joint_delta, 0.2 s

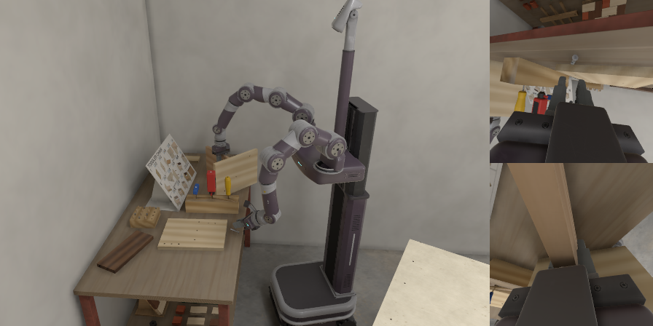R joints 26 59 14 77 4 33 30, 472 -382 885, -3 5 -100, -86 -50 0, 22. L joints 12 62 51 76 -52 -62 172, 458 113 816, 60 -58 -55, 70 71 0, 20. Torso joints 808. Base. Camera 681 1608 1908, -15 -88 -45, -99 17 0

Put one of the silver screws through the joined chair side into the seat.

R501498498500502509498478 L500507499495500500499500 B500500500
